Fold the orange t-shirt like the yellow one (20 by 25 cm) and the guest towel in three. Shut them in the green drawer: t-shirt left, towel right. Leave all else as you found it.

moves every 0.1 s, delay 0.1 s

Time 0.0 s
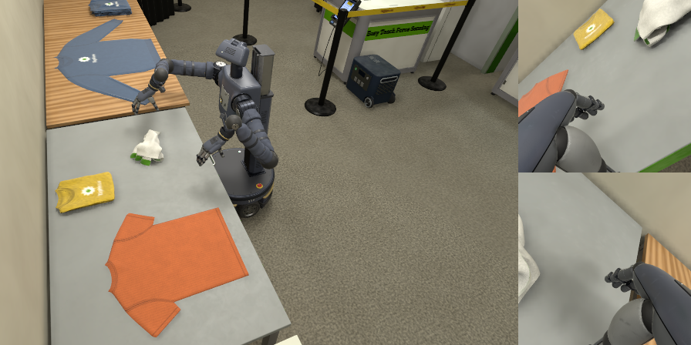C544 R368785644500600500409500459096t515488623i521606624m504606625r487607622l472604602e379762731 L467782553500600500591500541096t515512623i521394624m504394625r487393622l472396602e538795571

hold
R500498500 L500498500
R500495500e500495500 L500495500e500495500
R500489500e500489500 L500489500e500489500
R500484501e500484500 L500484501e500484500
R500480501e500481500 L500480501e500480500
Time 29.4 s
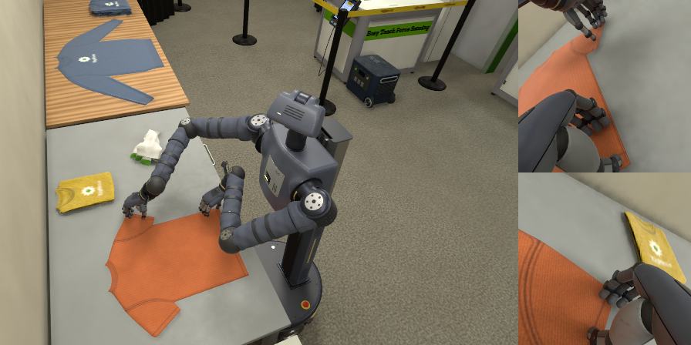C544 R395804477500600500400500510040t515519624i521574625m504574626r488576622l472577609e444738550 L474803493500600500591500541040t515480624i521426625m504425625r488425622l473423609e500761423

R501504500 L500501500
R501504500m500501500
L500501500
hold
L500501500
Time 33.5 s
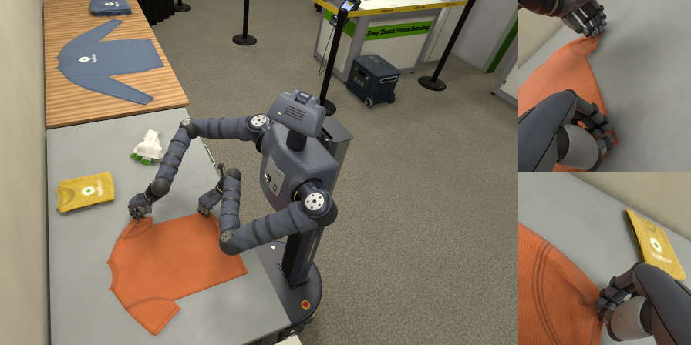C544 R399805476499600499401499510000t516549619i521558625m505555623r488555622l472557609e444739551 L470805491499600500591501541000t517453619i520439625m505443624r488444622l473442609e500761421

Rt503518490 Lr500501500
R500504500t502519490i498481493r500498500l500498500 Li499519493
Rm500497499 Lt501481490l500501500
hold
Rt503520489i499480492m500497499r500498500l500499500 L500504500m500507497r500501500
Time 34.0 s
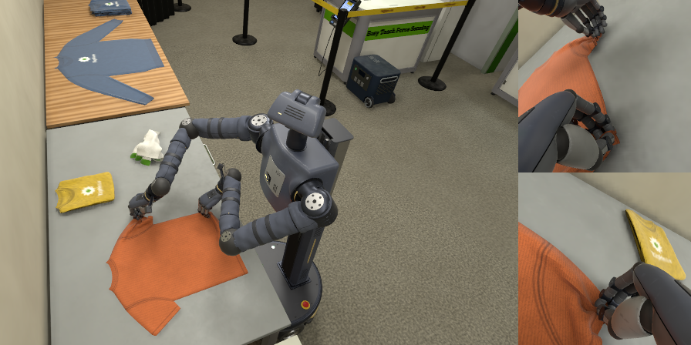C544 R400805476499600499400499510000t516550620i521558626m504551622r488552622l472554609e444739551 L470805491499600500591501541000t518453620i523440625m504443624r488446622l473444609e500761421

Rm500496499l500499500
Rt504521488l500499500 Lt501480490
Rl500499500
R501504502501500499500i500480491 Lm501507497l500501500
R501502501501499499500 L499502500i497520493r500501500
R500498501502498498500 L499500500501501499500e503505498
R500492499503497498500m501496498 L500498499502501499500t501479489i497520492m500508497l500501500e506509497
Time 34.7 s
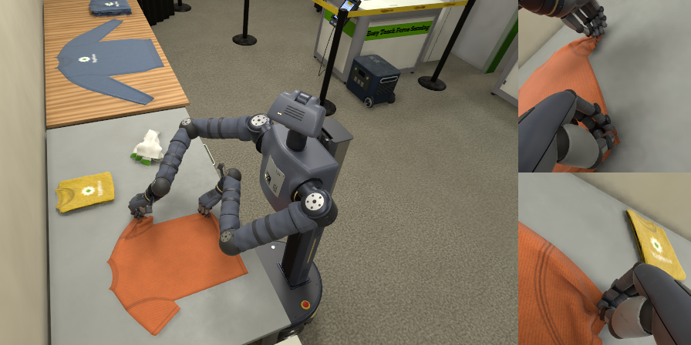C544 R400804476500600500400500509000t514550620i517558626m504550623r488550622l472552609e444739551 L470805491499600500591501541000t518453620i523440626m504444624r488447622l472445609e500761421

R500486497503495499500 L501494498503500500500i498520492r500501500e506509496
R502481495503494500500 L502491497503500501500l500501500e504505495
R502479495504494500500 L502489496503500502500t501478488i498521491m501508496
R503479492504493499500 L502489496504500502500r500501500l500501500
R504479489504493500500 L502489494504500501500
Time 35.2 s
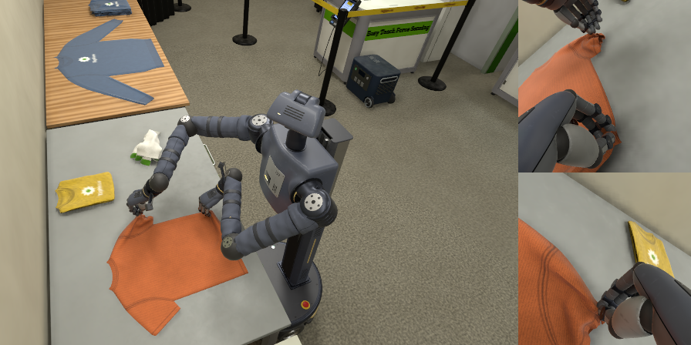C544 R400796475501600507400501499000t514550620i517558626m504550623r488550622l472552609e443735550 L470801490498600505591500541000t518453621i524440626m504445625r488448622l472446609e502764418

R506480488504493500500 L502490493504500501500m500508496
R506481487504493500500 L503491493504500502500
R506483486503493500500 L504491493504500502500e502497488
R507485484503493500500 L504492492504500502500e500494486
R507487484503494500500 L504493491503500501500e500494486
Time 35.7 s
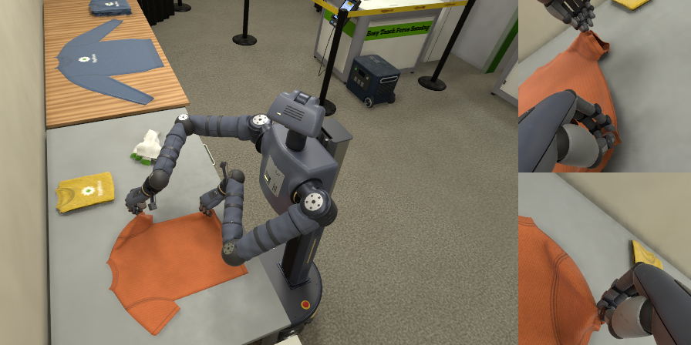C544 R403786468499599513401501487000t514550620i517558626m504550623r488550622l472552609e441730546 L472795487495599513591499541000t518453621i524440626m504445625r488449622l472447609e504764412

R507489485503495501500 L503495492503500501500
R506491487503496501500 L503495493503500501500
R505494490502496500500 L503497495
R503496493 L502498497501500500500
R501498497
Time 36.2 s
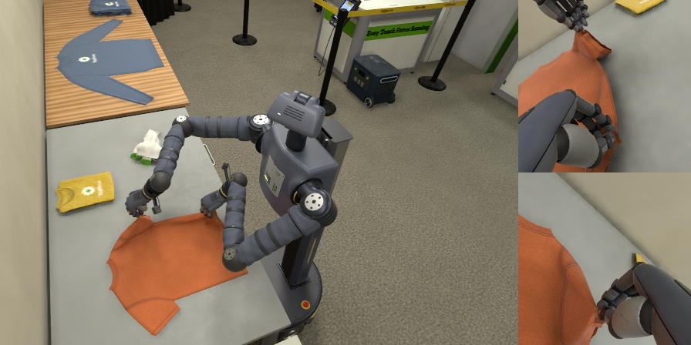C544 R406781461498598518402502478000t514550620i517558626m504550623r488550622l472552609e440728539 L473793483493598518591499541000t518453621i524440626m504445625r488449622l472447609e505762406

hold
L500500500
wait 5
R502498497501499501500 L501499498501500501500
R503496494501498501500e499495494 L502498497
R504494490501497501500e499494493 L503497495502499502500
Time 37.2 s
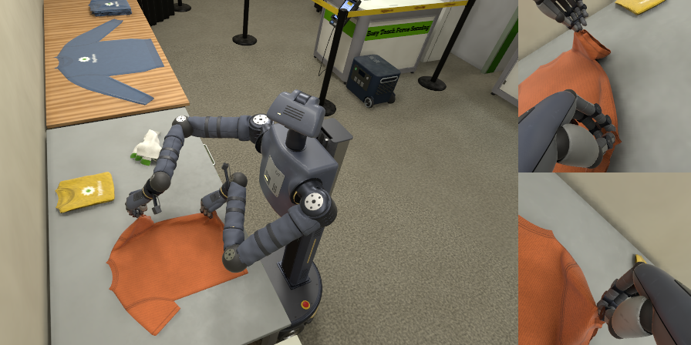C544 R406781460497598518403501478000t514550620i517558626m504550623r488550622l472552609e440727538 L473793483493598518591499541000t518453621i524440626m504445625r488449622l472447609e505763405

R505493488502497501500e499495490 L503496494502499502500
R507493486502496501500e499496487 L504496493503500502500
R508493484502495501500e499495484 L505495491503500502500
R509495481503494501500 L505496490503500502500
R510497480503494502500 L505498489503500501500
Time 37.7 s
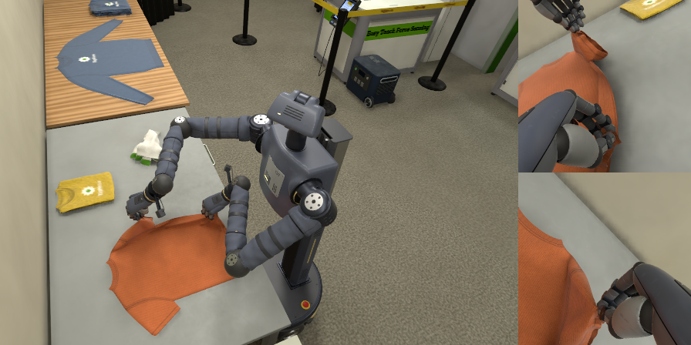C544 R409777454494598520404500471000t514550620i517558626m504550623r488550622l472552609e439725533 L475791480489597523591500541000t518453621i524440626m504445625r488449622l472447609e507763401

R510499480503494502500 L505499490504500501500
R510500480503494501500 L505499490504500502500
R509500480503494501500 L505500489503500502500
R509500480503494501500 L505501490503500501500e510498484
R510501480503494501500 L505501490504500501500
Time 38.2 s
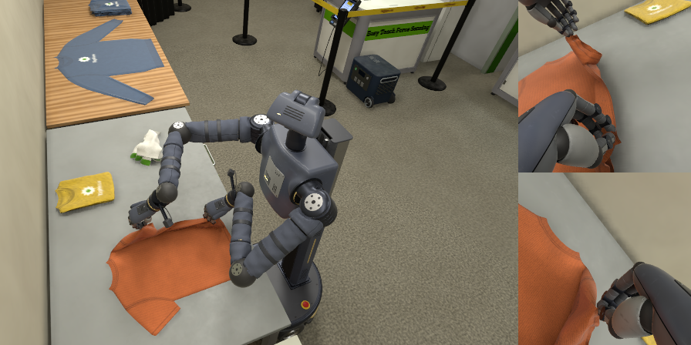C544 R414777443489596525408500461000t514550620i517558626m504550623r488550622l472552609e440724522 L477790474486595529591501541000t518453621i524440626m504445625r488449622l472447609e512764393

R510503480502494502500 L505502490504500502500
R510506480503494502500 L505503490504500502500
R509508481503494502500 L504503490504500501500
R509509481503493502500 L504504490504500501500
R509510482502493502500 L504505491504500502500
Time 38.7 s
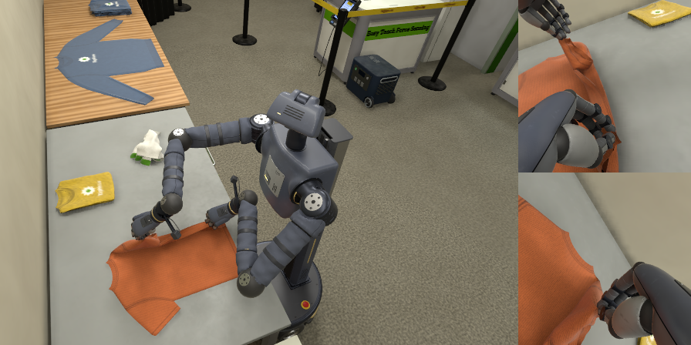C544 R419779433483594529413500451000t514550620i517558626m504550623r488550622l472552609e442725512 L480791469484592535591500541000t518453621i524440626m504445625r488449622l472447609e519764384

R509511483503493502500e505501484 L504505492504500502500
R508513484503493502500 L504506492504500502500
R508513484503493502500 L504507492504500502500
R508516486503493502500 L504507493504500502500
R507517487503492503500 L503508494504500502500e515499488
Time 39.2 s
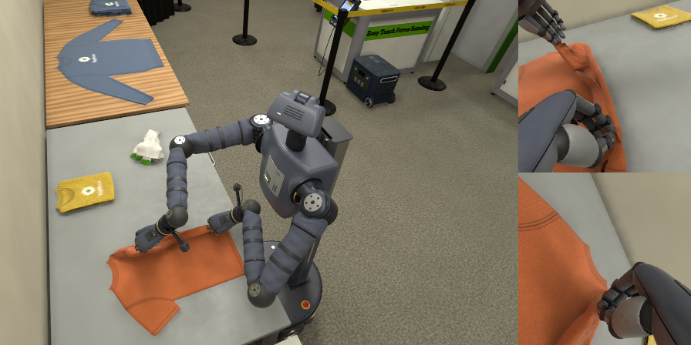C544 R423785424476592532420500440000t514550620i517558626m504550623r488550622l472552609e445727503 L482794465481589542591500541000t518453621i524440626m504445625r488449622l472447609e529765377

R505518490503492503500 L502508494504500502500
R505519492502492503500 L502509496504500502500
R503519495502493503500 L502509498505500502500
R503516496502494503500 L501508499504500502500
R502515498502494502500 L500507499503500502500
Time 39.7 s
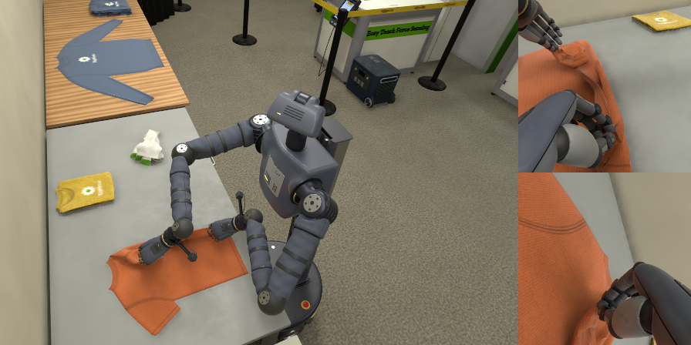C544 R425794419467588533429499429000t514550620i517558626m504550623r488550622l472552609e447732499 L483798463478584549591500541000t518453621i524440626m504445625r488449622l472447609e537766372

R501512499502495501500 L500506499503500501500
R500509500501496501500 L500505499
R500505500
hold
hold
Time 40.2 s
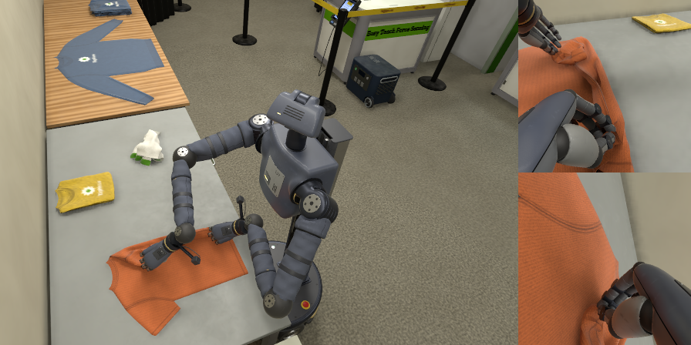C544 R426800418462587532435500424000t514550620i517558626m504550623r488550622l472552609e448734498 L483801462476582552591500541000t518453621i524440626m504445625r488449622l472447609e541767370

hold
R501498500502501502500e502496493 L500498501502499501500
R501495499504502504500e504493488 L500495502504499502500
R501492499506502506500 L500493502506500503500
R501491499507503508500 L499492502508500503500
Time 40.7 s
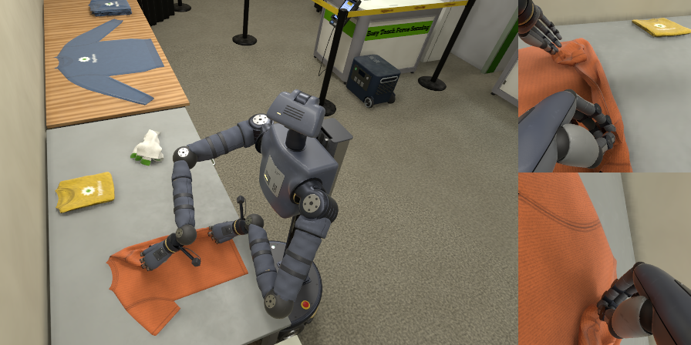C544 R426799418459584536434500425000t514550620i517558626m504550623r488550622l472552609e449733496 L483799463474580555591500542000t518453621i524440626m504445625r488449622l472447609e542767370

R501490499509503510500e510501482 L498491504509500504500
R500489499510504511500e512507482 L498490505510500505500
R500490499511504510500e513511483 L498492506510500505500
R501491499511504510500e514511483 L497493507510500505500
R501492500511503511500e514511485 L496495508510500505500
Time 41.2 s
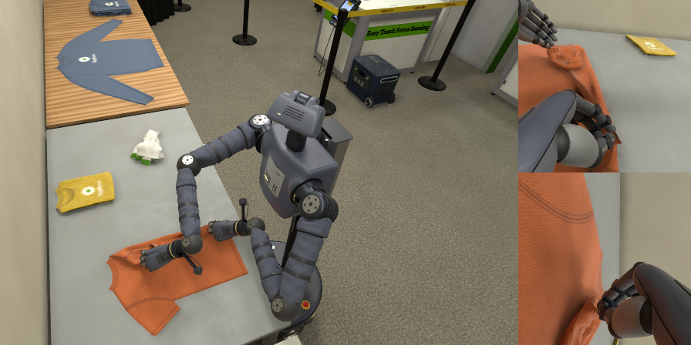C544 R425793418449568552429501430000t515551620i517558626m504550623r488550622l472552609e454734487 L481794466469567567591500542000t518453621i524440626m504445625r488449622l472447609e547768369

R500493501511503511500r500499500e514511486 L496496508510500505500
R499494503510504510500e513510488 L497497509510500504500
R499496502507502506500r500501500l500501500e509508491 L498498506507500503500
Re503503497 L499499503
hold
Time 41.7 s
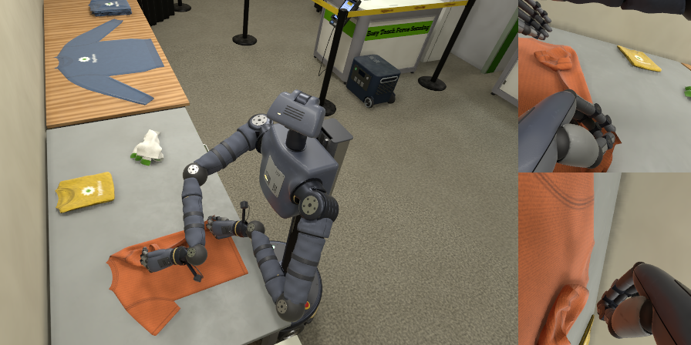C544 R425789419443550565425501433000t515551620i517558626m504550623r488550622l472552609e460739481 L480792470465554577591500542000t518452621i524440626m504445625r488449622l472447609e551772370

Rt503519489i503480492
Rt502511494i503485495m500498499
Rt501503498i503490497m500501500
Rt500494501i501495499m500503501
Rt499491502i501498500m500504502
